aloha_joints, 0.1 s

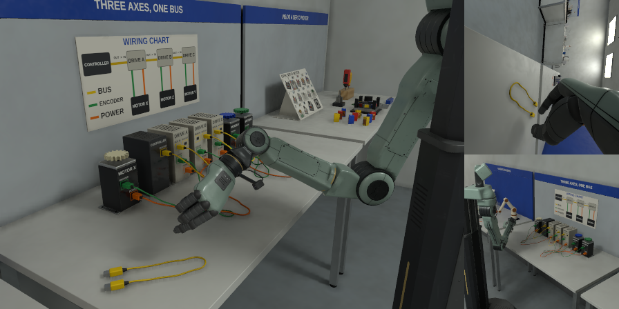R joints -91 16 101 34 -68 -99, -28 646 87, 9 76 -64, -99 11 0, 14, tips 20 33 149, 21 79 151, 8 52 90, -14 48 80. Torso joints 614. Base. Camera -804 575 521, 94 -6 -32, -6 -100 0
[-1.580, 0.277, 1.766, 0.599, -1.187, -1.733, 0.12, 0.020, 0.033, 0.149, 0.021, 0.079, 0.151, 0.008, 0.052, 0.090, -0.014, 0.048, 0.080, 0.614, 0.000, 0.000, 0.000]

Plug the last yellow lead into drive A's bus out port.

[-1.581, 0.286, 1.754, 0.605, -1.188, -1.742, 0.12, 0.020, 0.033, 0.149, 0.021, 0.079, 0.150, 0.008, 0.052, 0.089, -0.014, 0.048, 0.079, 0.614, 0.000, 0.000, 0.000]
